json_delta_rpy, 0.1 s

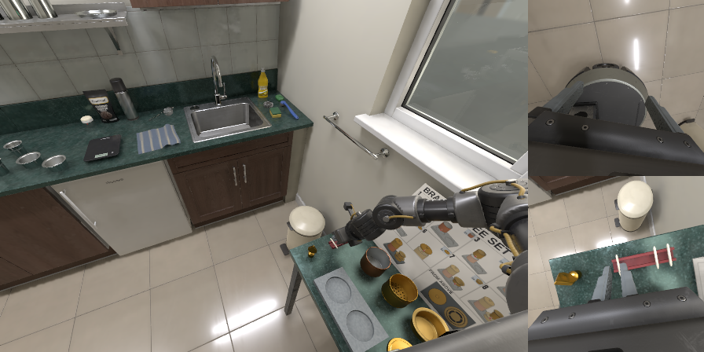R 497 -394 874, 37 6 -93, 17 -99 0, 16. L 15 312 523, 11 -2 -99, 97 -21 11, 110. Base. Camera 131 -18 1622, 71 -16 -69, -22 -98 0

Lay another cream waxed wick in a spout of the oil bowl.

{}
